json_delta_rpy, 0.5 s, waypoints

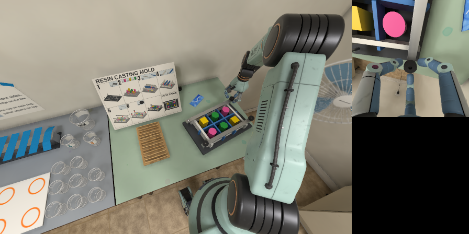R 440 -318 890, 0 1 -100, 98 -21 0, 37, tips 0 -27 147, 23 13 146, -23 13 146. Base. Camera 38 187 1515, 51 -18 -84, -33 -94 0

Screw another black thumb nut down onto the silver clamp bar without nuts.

{"arm": {"position": {"x": 0.2, "y": -0.1, "z": 0.1}, "rotation": {"roll": -0.2, "pitch": -0.5, "yaw": 67.0}, "grip": 0.27, "thumb": {"thumb_x": 0.0, "thumb_y": -0.1, "thumb_z": 0.0}, "index": {"index_x": 0.5, "index_y": 0.6, "index_z": -0.1}, "middle": {"middle_x": 0.3, "middle_y": -0.3, "middle_z": 0.3}}}
